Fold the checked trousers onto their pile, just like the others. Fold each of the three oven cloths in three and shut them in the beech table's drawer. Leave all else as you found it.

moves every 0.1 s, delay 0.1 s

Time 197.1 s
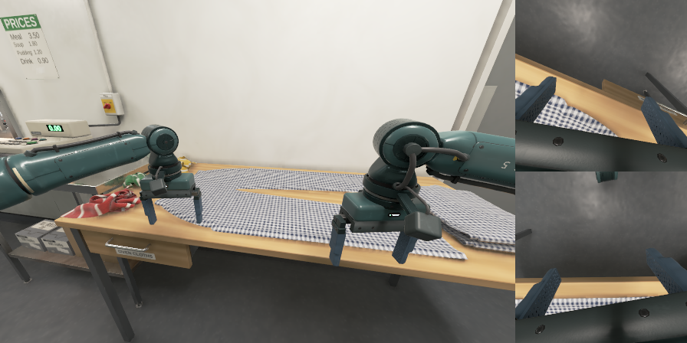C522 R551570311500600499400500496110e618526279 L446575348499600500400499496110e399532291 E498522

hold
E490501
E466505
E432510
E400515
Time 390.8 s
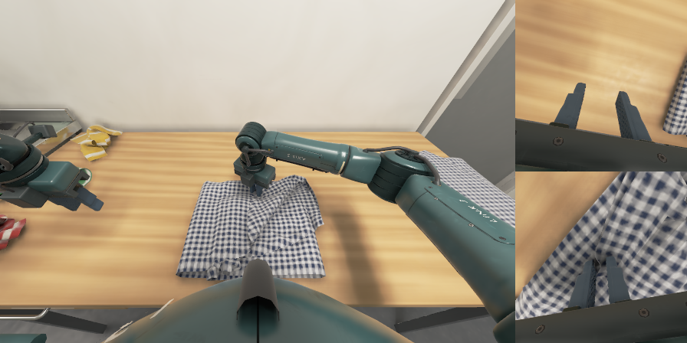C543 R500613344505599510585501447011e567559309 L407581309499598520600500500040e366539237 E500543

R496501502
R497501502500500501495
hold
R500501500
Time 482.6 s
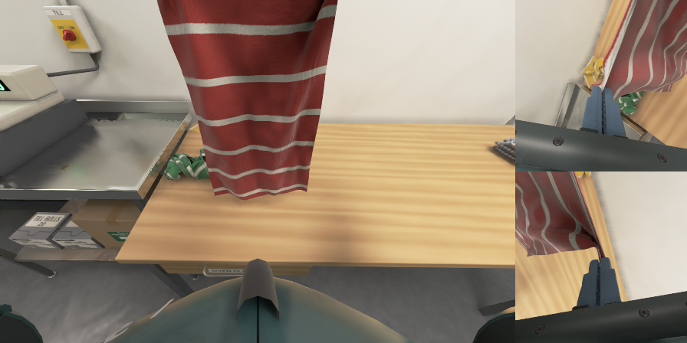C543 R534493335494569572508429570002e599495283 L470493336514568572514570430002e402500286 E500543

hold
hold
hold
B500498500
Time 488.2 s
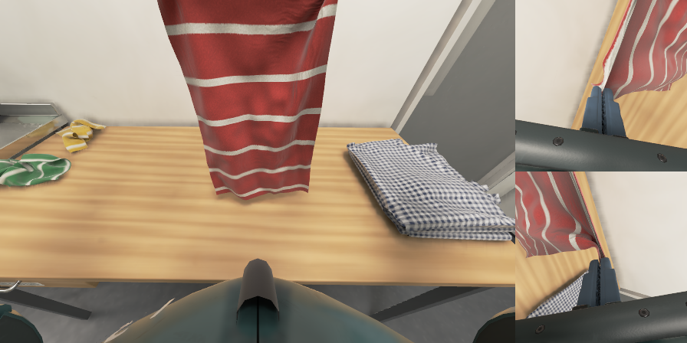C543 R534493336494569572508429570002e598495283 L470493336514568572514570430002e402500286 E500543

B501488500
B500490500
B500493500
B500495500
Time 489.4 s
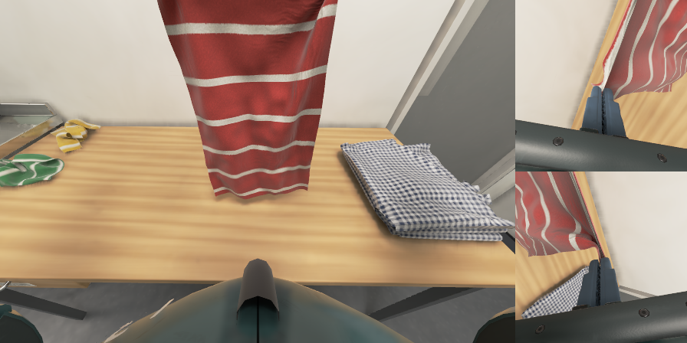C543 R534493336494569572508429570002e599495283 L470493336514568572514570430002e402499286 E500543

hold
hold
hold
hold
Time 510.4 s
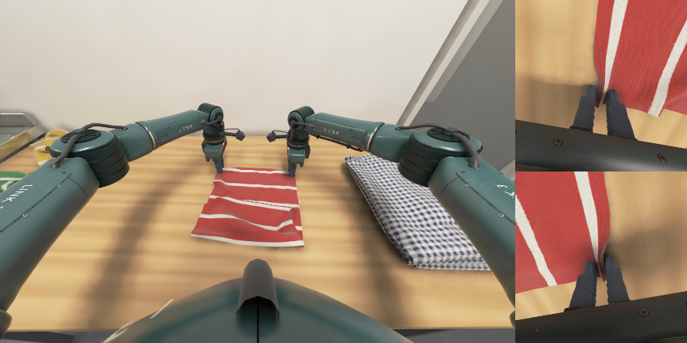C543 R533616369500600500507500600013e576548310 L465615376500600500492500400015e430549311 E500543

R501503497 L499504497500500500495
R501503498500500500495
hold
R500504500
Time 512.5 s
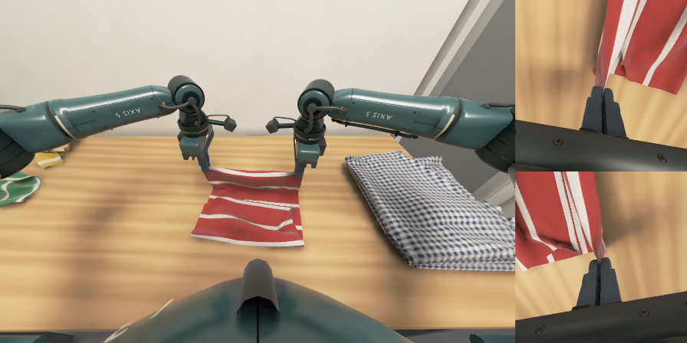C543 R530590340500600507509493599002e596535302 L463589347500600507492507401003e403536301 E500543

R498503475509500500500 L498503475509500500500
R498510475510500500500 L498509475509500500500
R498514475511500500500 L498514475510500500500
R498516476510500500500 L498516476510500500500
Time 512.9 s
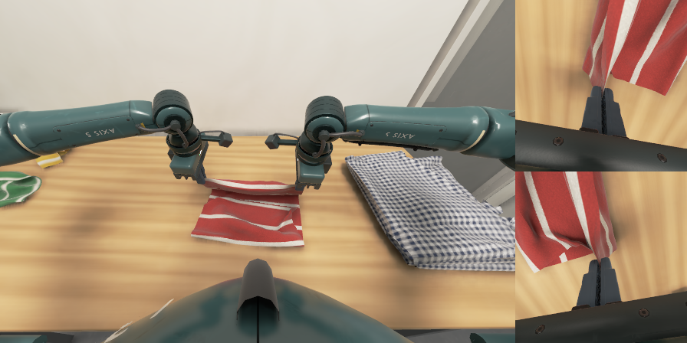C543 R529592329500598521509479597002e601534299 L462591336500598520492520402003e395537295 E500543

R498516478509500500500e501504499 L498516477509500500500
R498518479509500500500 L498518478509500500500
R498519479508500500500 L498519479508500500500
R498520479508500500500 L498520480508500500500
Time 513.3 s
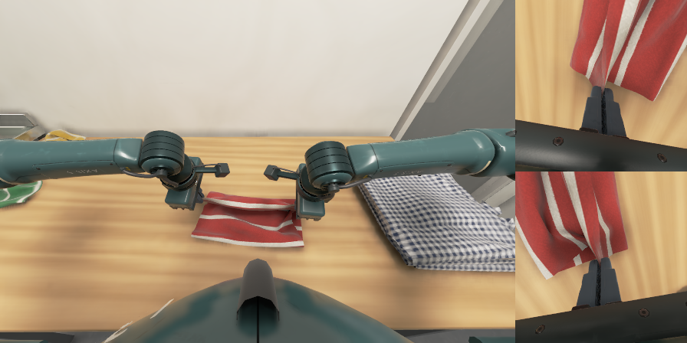C543 R528600319500594534509466594002e603537298 L461599326499594534492534406003e390541290 E500543

R498521480508500500500 L498520481508500500500
R498522481507500500500 L498521482507500500500
R498521483506500500500 L498521483506500500500
R499517487505500499500 L499517486505500500500
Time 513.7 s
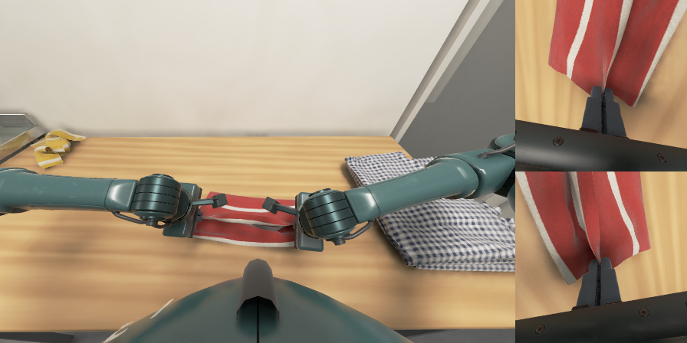C543 R528609310500590544509456589002e600544300 L461608318500590544492544410003e387546287 E500543

R500513491503500499500 L499512491503500500500
R500507495 L499507496
hold
L500500500
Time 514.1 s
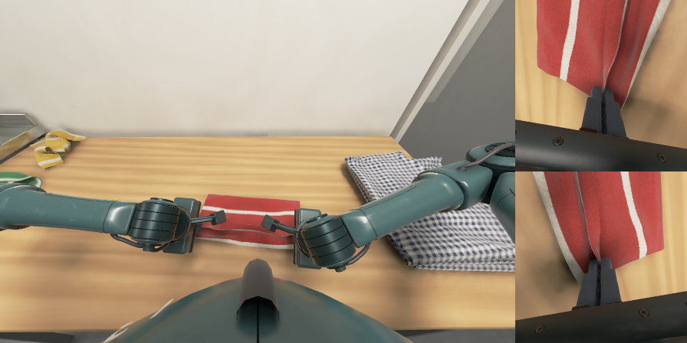C543 R527613307500588547508453588002e598549301 L460612315500588547492547412003e387551286 E500543

L500500500501500500500
hold
hold
R500499497497500501522 L500499497495500500522
R499499494493500501500 L500498494491500500500
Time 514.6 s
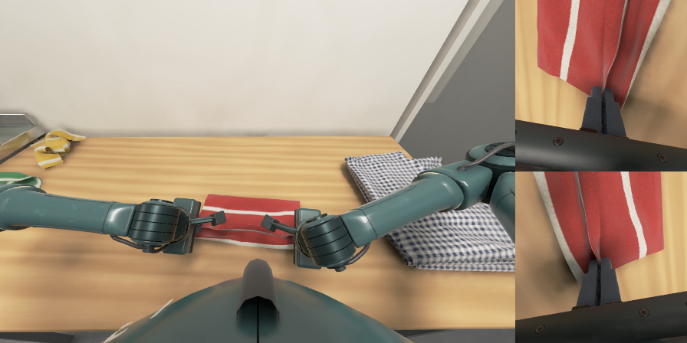C543 R527613307500588547508453588002e598549301 L460612315500588548492548412003e387551286 E500543

R499498493490499501500 L500498493490500500500e500491502
R499499492489499500500e504493499 L499499492489500500500
R500499491489500500500e502494499 L499499491489500500500
R499500490489500500500e500494500 L499499490489500500500
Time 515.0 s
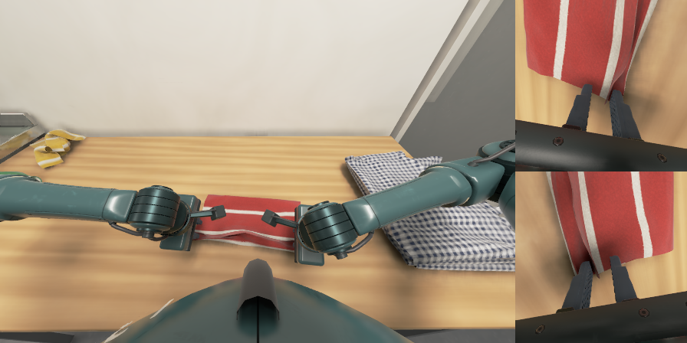C543 R527612304499594535508465593024e599547300 L460611312500594535492535407025e387547287 E500543

R499500489490500500500e502496500 L499499488490500500500
R499498488492500500500e500499500 L499498488492500500500
R499495488493500500500 L499495488493500500500
R499493489493500500500 L499493489493500500500
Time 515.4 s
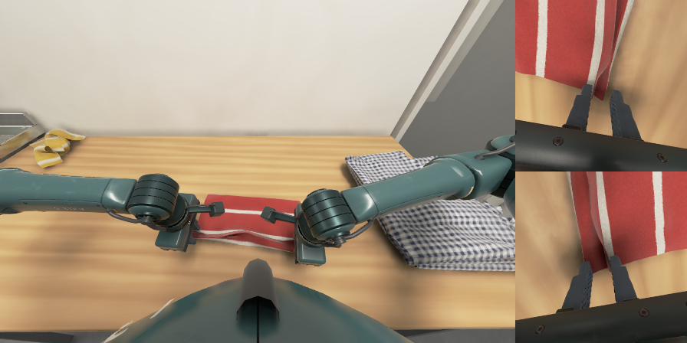C543 R527612299499598522508478597024e600545300 L460610307500598521492521403025e386546286 E500543

R500495494 L499495494
hold
R500500500 L500500500
hold
R499499500500500500511 L500499500500500500516
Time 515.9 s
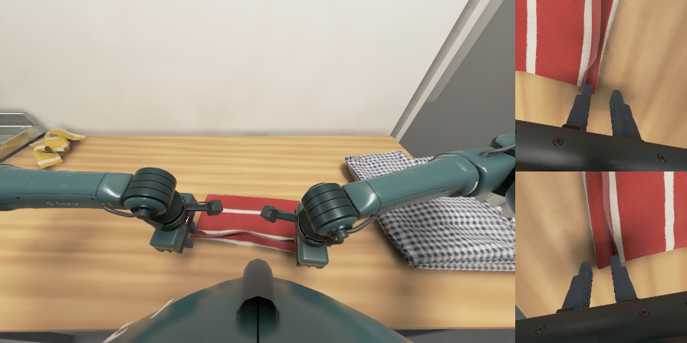C543 R527610296499599516508484598024e600544300 L459608304500599515492515401025e386545286 E500543

R498494502499503500500 L498493502499498500500
R497488506498508501500 L496486505498496500500
R495481509497512501500 L493480508498494500500
R493477511497514501500 L492476510498492499500
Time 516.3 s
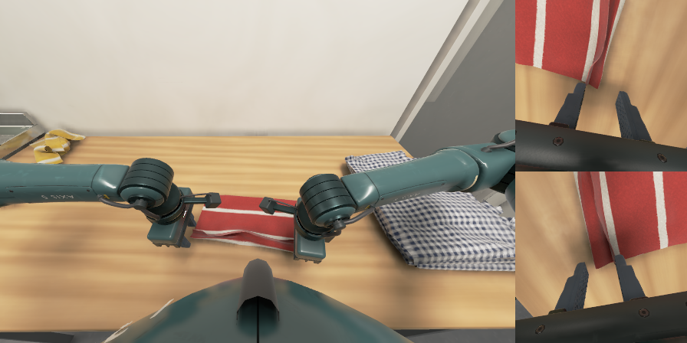C543 R526606298500599514516486598035e599543300 L458604305500599513496513401041e385543285 E500543

R491478512497516502500 L491477512498491499500
R491483513497517502500 L491481513498491499500
R490488515498517502500 L492485515499492499500
R489491516500516502500 L492487515500493499500
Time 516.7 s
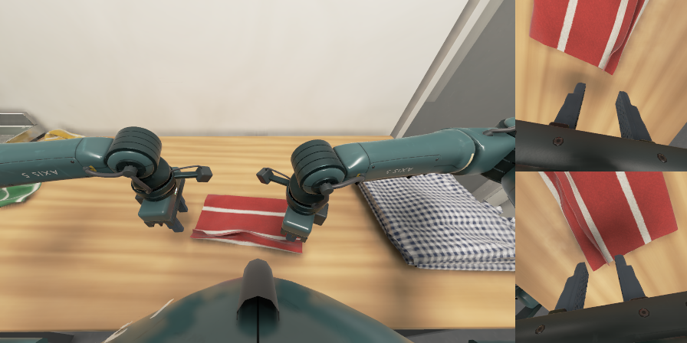C543 R522598304500600509539491592035e597539302 L454595311500599510509510401041e383539283 E500543

R488492516500516502500 L492489516500493500500
R488492517500516502500 L492489517501493500500
R488493517500516502500 L492490518501493499500
R488493518500517501500 L491490518501493499500e499493498
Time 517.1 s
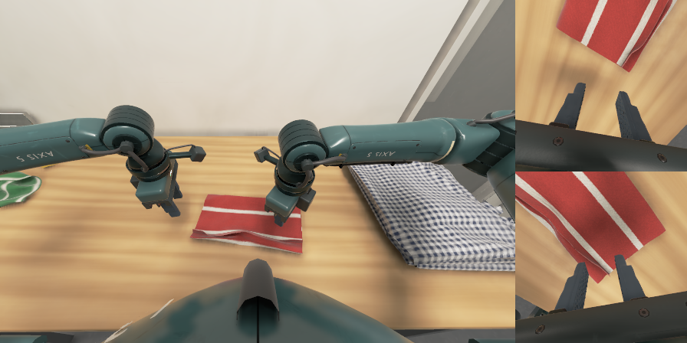C543 R517594311500600509560493579035e592538304 L451590318500599511519511402041e382537282 E500543

R487494518500516501500 L492491518501494499500
R486494518500516502500 L492491520501494499500
R485495519500517502500 L492492521501493499500
R484495520501517502500 L492492521501493500500
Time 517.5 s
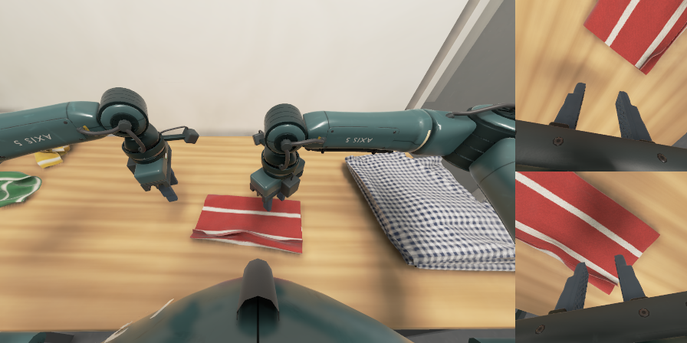C543 R511592319500600509578494562035e586537307 L447586326500599512529511405041e382535282 E500543

R484496520501516502500 L492493522501493500500
R483496521500516502500 L491494523501493499500
R482496522500516502500 L491495524501493499500
R482497522500516502500 L492495524501493499500
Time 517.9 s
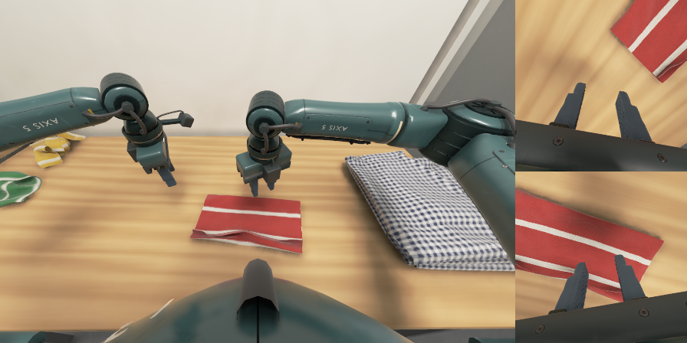C543 R504590328500600509591496541035e579537309 L443583335500599513539512409041e384535283 E500543

R482498522500516502500 L492495524501493499500
R481498523500517502500 L492496526501493499500
R480498523500516501500 L492498527501494500500
R480499523501515501500 L493499526501494500500
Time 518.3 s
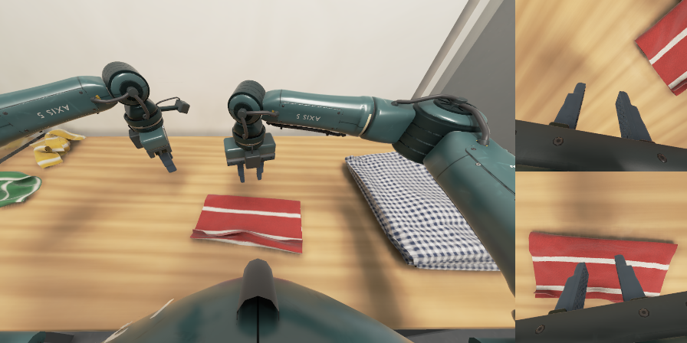C543 R496589337500600509598498518035e569537311 L440581346500599514548512413041e386534286 E500543

R484500519501513502500 L494499521501495499500
R489500513500509501500 L496500515501496499500
R495500507500504501500 L498500508
R498500502
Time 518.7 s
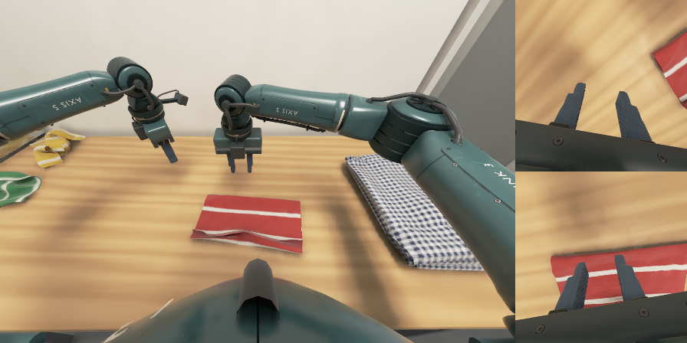C543 R490589345501600509600499501035e559537312 L438581354500599515554512417041e389535289 E500543

hold
hold
hold
B500501500
B499503500
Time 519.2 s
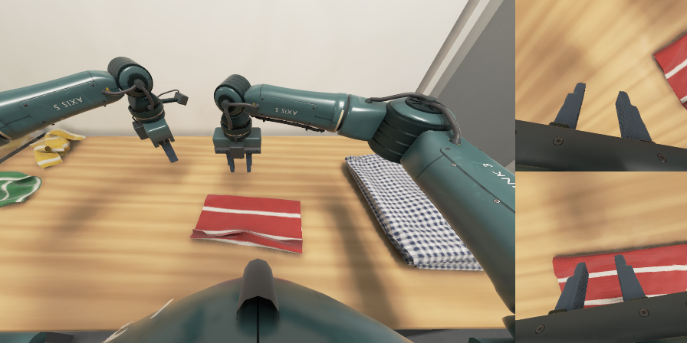C543 R490589345500600510600500501035e559537312 L437581355500599515554513417041e389535290 E500543

B499505500
B500508500
B500510500
B499512500
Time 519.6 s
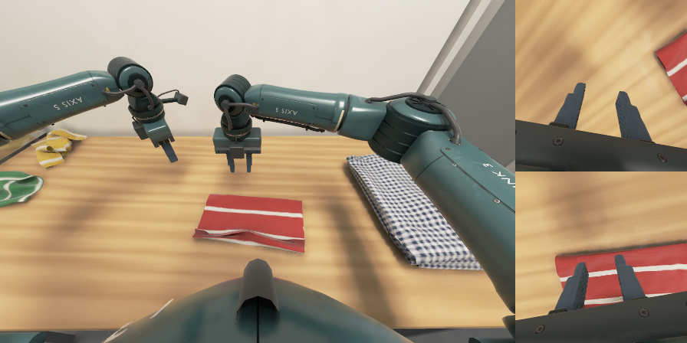C543 R490589345500600510600500501035e559537312 L437581355500599515554513417041e389535290 E500543

B499514500
B499516501
B499518501
B499520500
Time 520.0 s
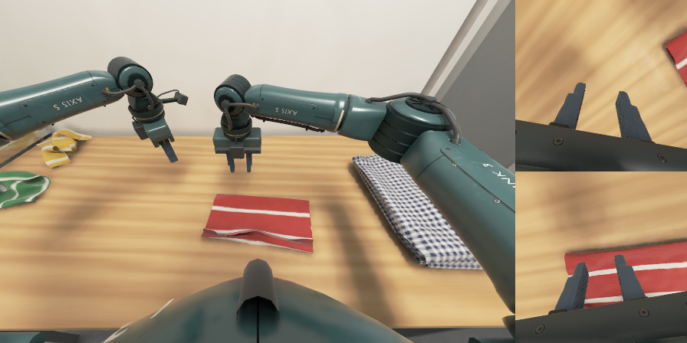C543 R490589345500600510600500501035e559537312 L437581355500599515554513417041e389534290 E500543

B499522500
B498524500
B498526501
B498528500
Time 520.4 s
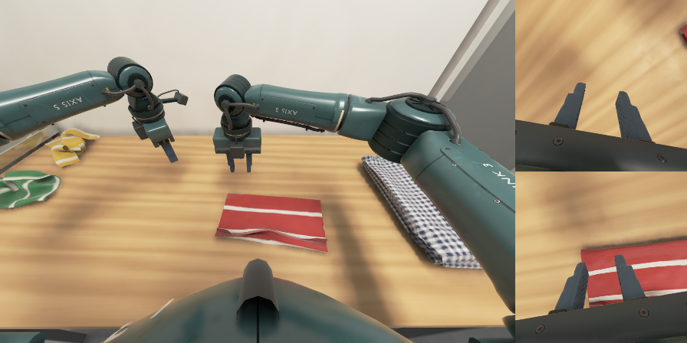C543 R490589345500600510600500501035e559537312 L437581355500599515554513417041e389534290 E500543

B499530500
B498530500
B498532501
B498533501
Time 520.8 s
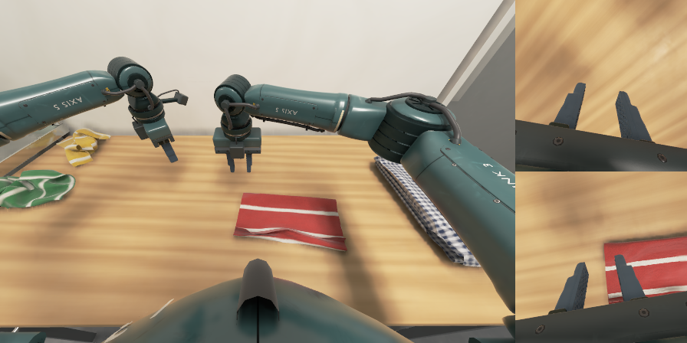C543 R490589345500600510600500501035e559537312 L437581355500599515554513417041e389534290 E500543

B498535501
B498536501
B498537500
B498538500
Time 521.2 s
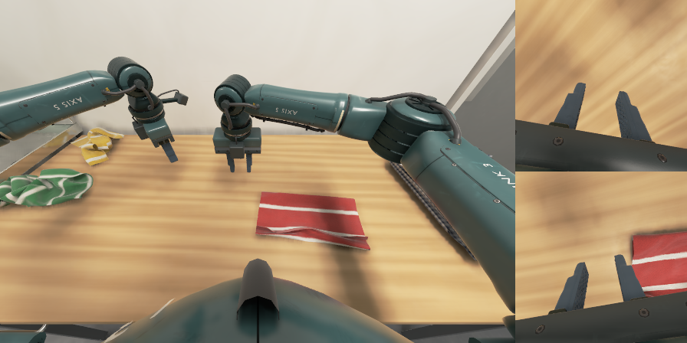C543 R490589345500600510600500501035e559537312 L437581355500599515554513417041e389534290 E500543

B498538501
B497539501
B497540500
B498541500
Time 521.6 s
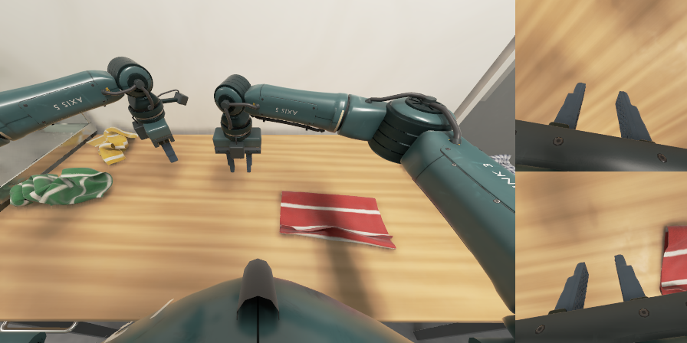C543 R490589345500600510600500501035e559537312 L437581355500599515554513417041e389534290 E500543

B498540501
B498540501
B497541501
B497541501
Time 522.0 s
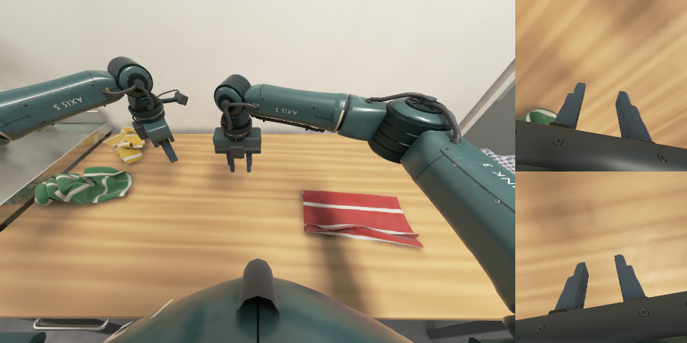C543 R490589345500600510600500501035e559537312 L437581355500599515554513417041e389534290 E500543

B497541501
B498540500
B498540500
B498540500
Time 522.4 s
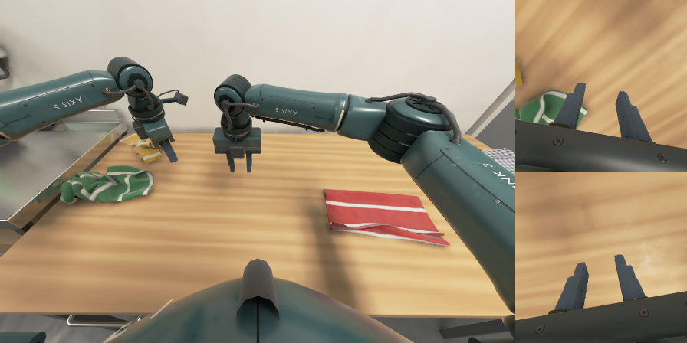C543 R490589345500600510600500501035e559537312 L437581355500599515554513417041e389535290 E500543

B498540501
B498538501
B497538501
B497537500
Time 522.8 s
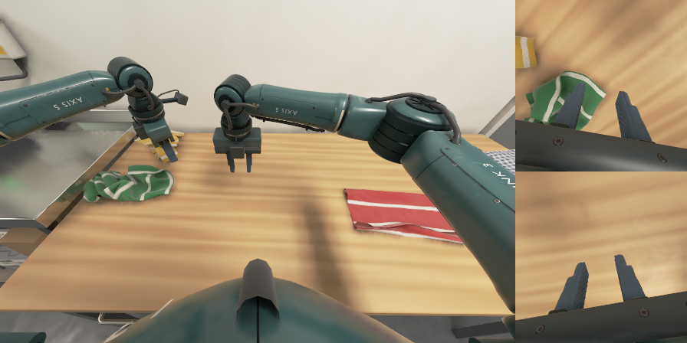C543 R490589345500600510600500501035e559537312 L437581355500599515554513417041e389535290 E500543

B498536500
B498534501
B498533501
B498532501
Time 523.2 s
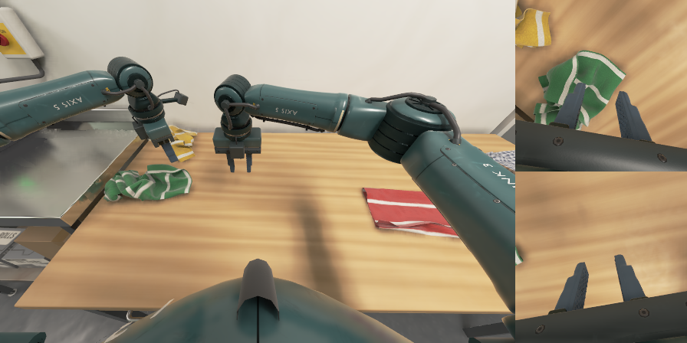C543 R490589345500600510600500501035e559537312 L437581355500599515554513417041e389534290 E500543

B498530500
B498529500
B499527500
B499525501
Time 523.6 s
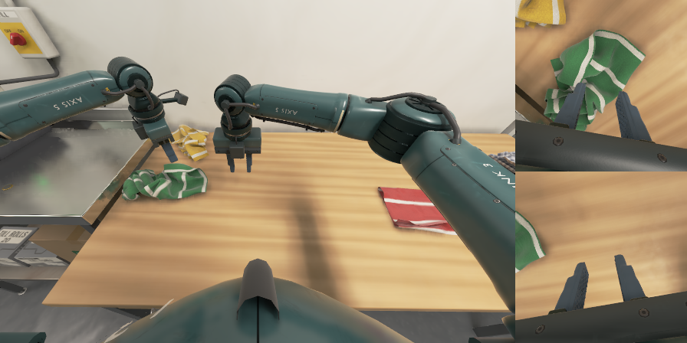C543 R490589345500600510600500501035e559537312 L437581355500599515554513417041e389534290 E500543

B499524501
B498522500
B499520500
B499518500
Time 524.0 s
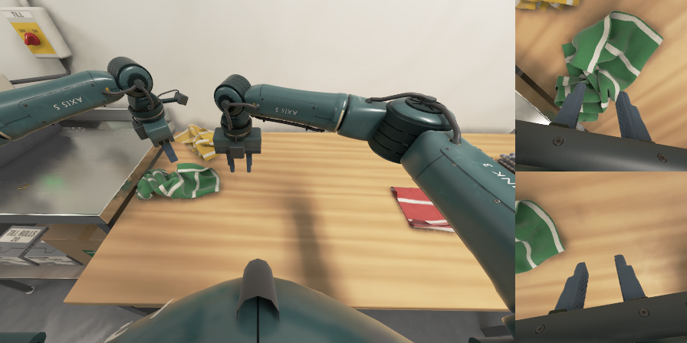C543 R490589345500600510600500501035e559537312 L437581355500599515554513417041e389535290 E500543

B499516500
B499513500
B499511501
B499509501
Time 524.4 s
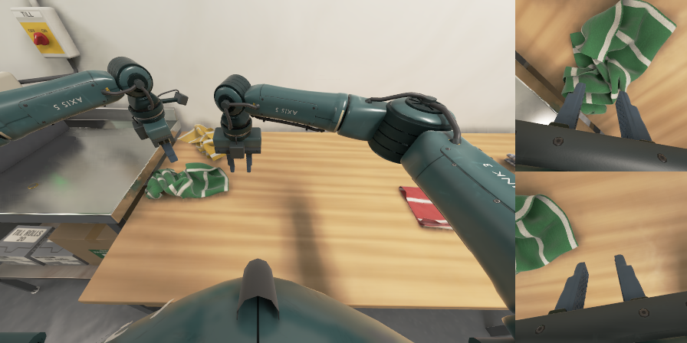C543 R490589345500600510600500501035e559537312 L437581355500599515554513417041e390535290 E500543

B500507500
B500505500
B500503500
hold
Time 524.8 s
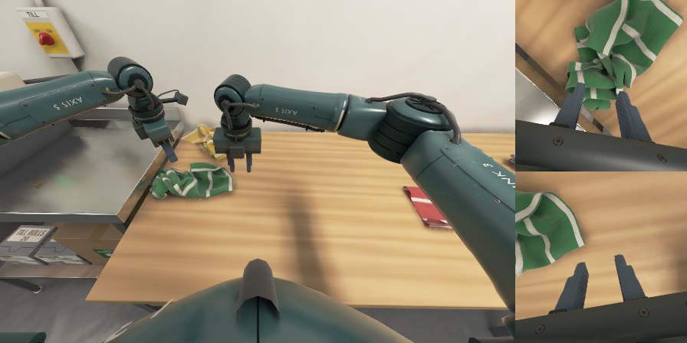C543 R490589345500600510600500501035e559537312 L437581355500599515554513417041e389535290 E500543

hold
hold
R498501501 L500501499502503500490
R495502502 L501502497505507501500
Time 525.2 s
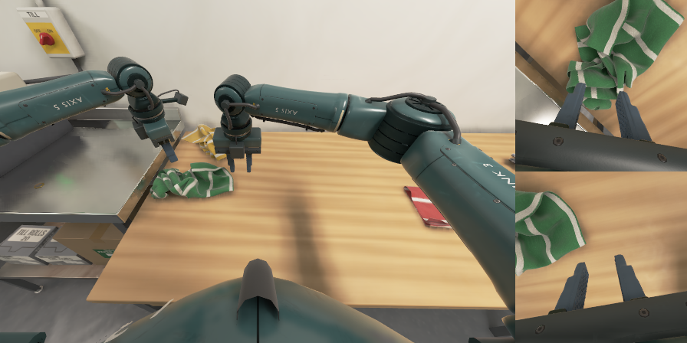C543 R490589345500600510600500501035e559537312 L437581355500599515554513417041e389535290 E500543

R493504503499499500500 L502503496507510501500
R492506503498499500500 L502504496508512501500
R492507504498499500500 L502505498509513501500
R491508504499499500500 L502505498509514501500
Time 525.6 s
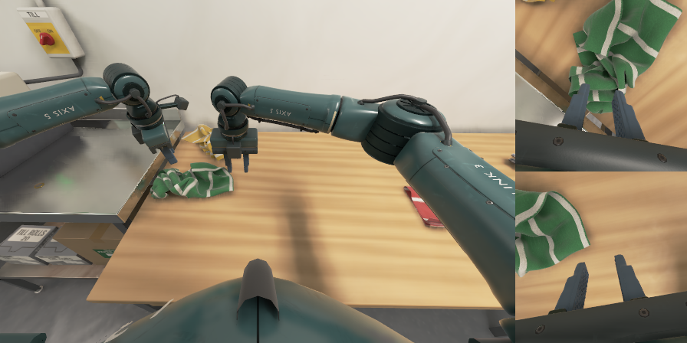C543 R487590346500600508600500502035e556538312 L438582353501597524542521412031e386536286 E500543

R492509504499499500500 L503506498509514501500
R493509503499499500500 L503507499510513501500
R493510503499499500500 L503508500510513501500
R493511503499499500500 L503508501509514501500
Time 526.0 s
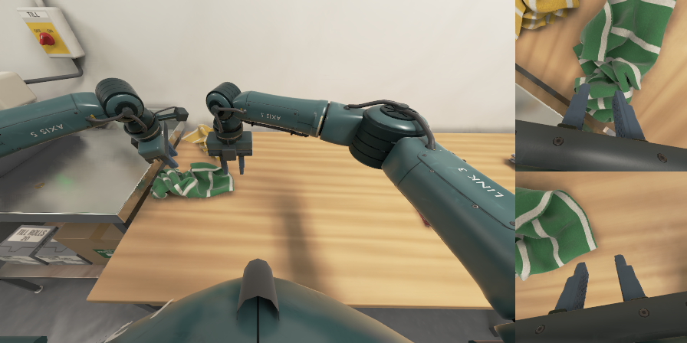C543 R484594348500600506600500503035e551540312 L439585353505593537524535409031e382538281 E500543

R494512503499499500500 L503509501509514501500
R495511503499499500500 L503509502509513501500
R495512502499499500500 L503509502509513500500
R495513502499499500500 L503509502509513500500
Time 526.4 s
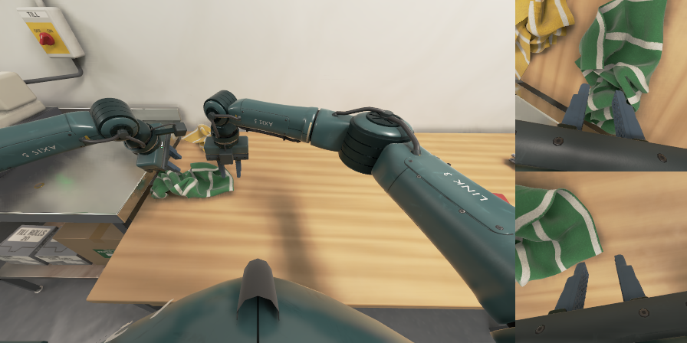C543 R481599349500600505600500505035e547542311 L441588353512587548504548412031e379541277 E500543

R496514502499499500500 L504510502509514501500
R496514501499499500500 L505510503510514501500
R497516501498499500500 L505512504510513501500
R497517501 L505513506509513501500
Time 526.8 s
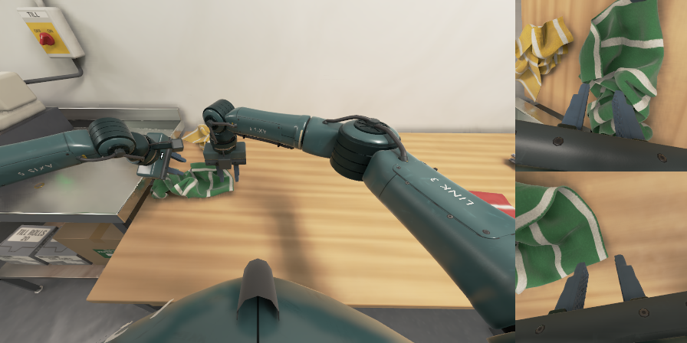C543 R479605350500600503600500507035e544545311 L442592354521580556486559421031e376544272 E500543

R497518501499499500500 L506514508509514501500
R497519501499499500500 L505514509509513501500
R498515501499499500500 L504512507507510501500
R499511500499499500500 L503509505505507500500
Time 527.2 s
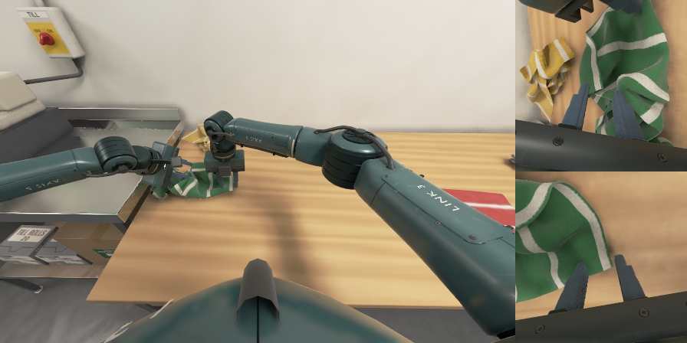C543 R478612350500600501600500508035e541549310 L444598357531573561471569434031e375547271 E500543

L502505503503504500500
R500502500 L501501501
hold
hold
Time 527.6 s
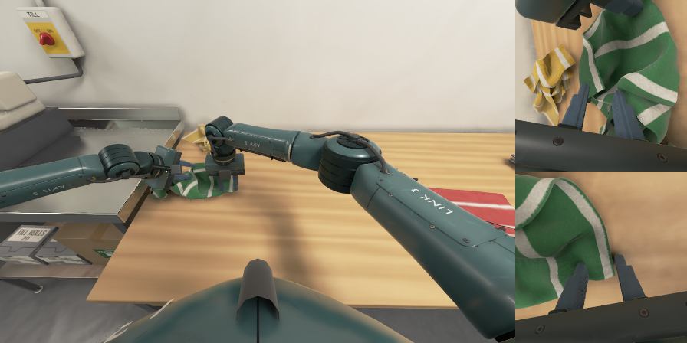C543 R478615350500600500600500509035e540551309 L445601359535570563466572440031e376548271 E500543

R500500501 L502505504e503497506
L505509509e506500511
R500500501 L506511511
R500501501 L506512510
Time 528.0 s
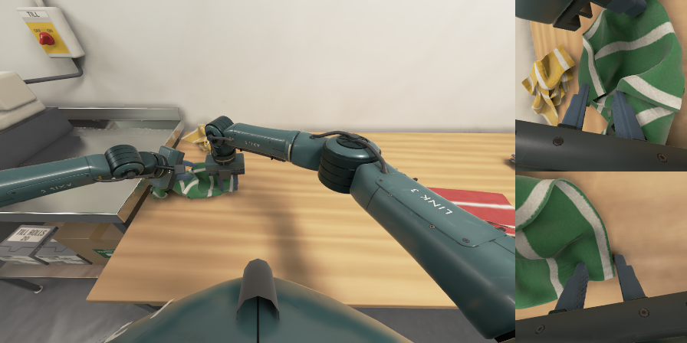C543 R478615350500600500600500509035e539551309 L447603361535570563466572439031e377547273 E500543

R500501501 L505510508
L504507507500500500486
L502503505
L501500503500500500490
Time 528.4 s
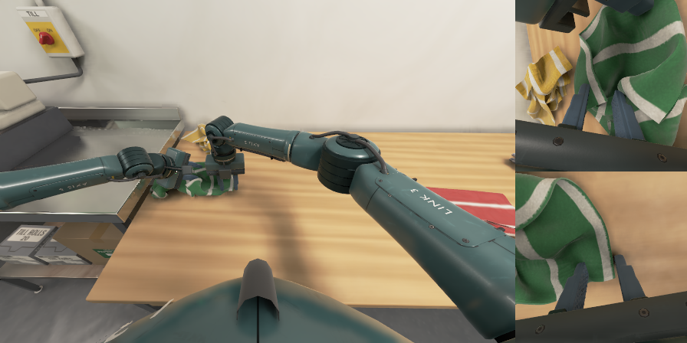C543 R478615351500600500600500509035e539551309 L449606364535570563466572439025e379549277 E500543

L501498501500500500490
L501498501500500500490
L501499501500500500484
hold
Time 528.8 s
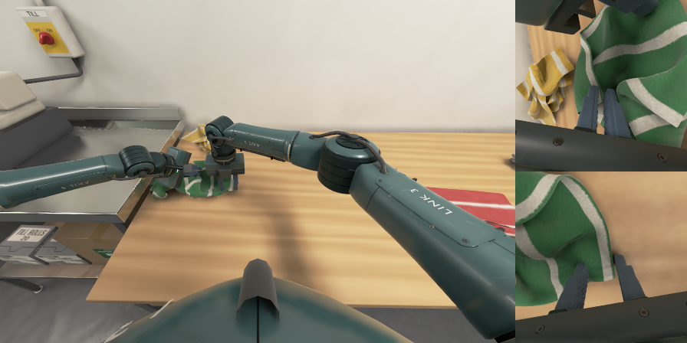C543 R478615351500600500600500509035e539551309 L449606365535570563466572439005e380549278 E500543

hold
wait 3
R500501500
R500502500
R500503500
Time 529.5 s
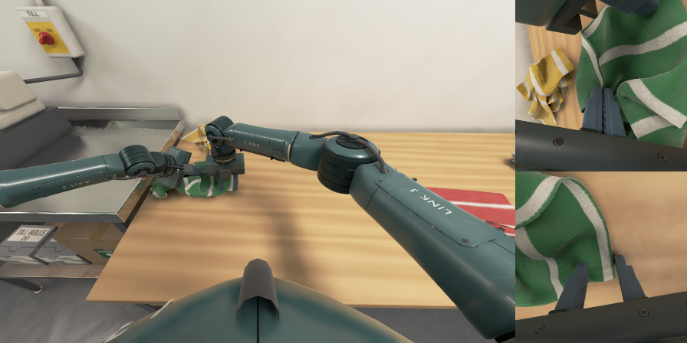C543 R478615351500600500600500509035e539551309 L449606365535570563466572439002e380549278 E500543

R500504500
hold
R500503500
R500503500500500500497
R499503500
R499503500500500499497
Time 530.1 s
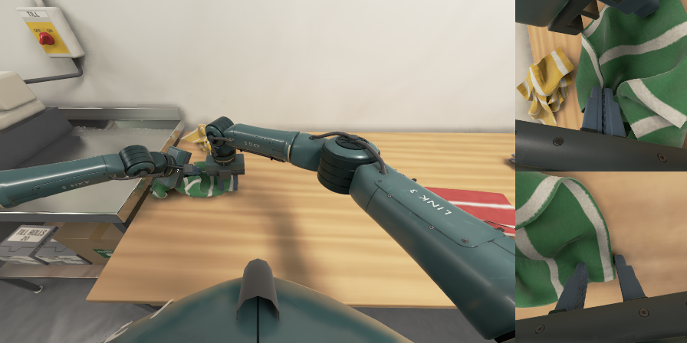C543 R477616351499600500600501509033e539551309 L449606365535570563466572439002e380549278 E500543

R499503500
R499503500500500499497
R498503500
R499503500500500500497
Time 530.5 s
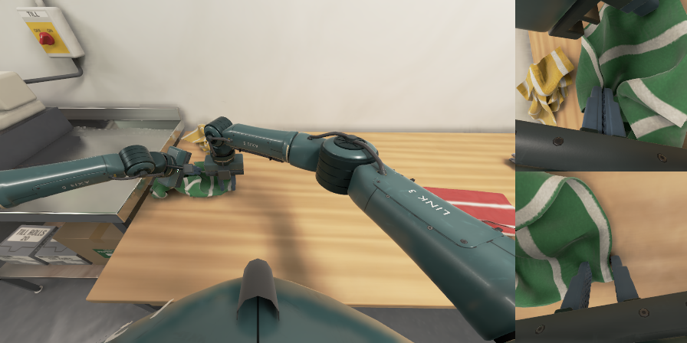C543 R477616351500600500600500509026e538551309 L449606365535570563466572439002e380549278 E500543

R499503499
R499503499500500500497 L500500500
hold
R499503500499500499497
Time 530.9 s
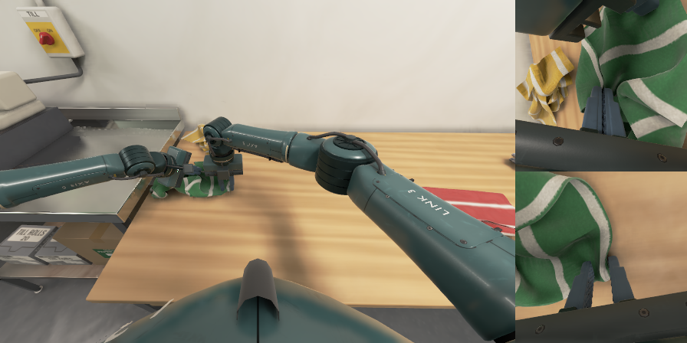C543 R476616351499600500600501509020e538551309 L449606365535570563466572439002e380549278 E500543

R498503500
R498503499500500500497
R498503499
R498503499500500500493
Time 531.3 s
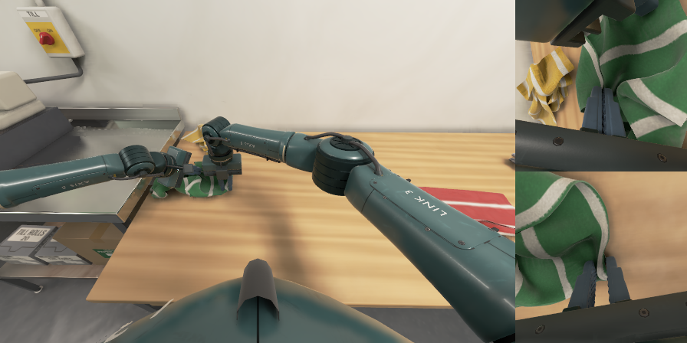C543 R476616351500600500600500509015e537551308 L449606365535570563466572439002e380549278 E500543

R496503499499500500493
R497503500499500499495
hold
R499503499500500500500
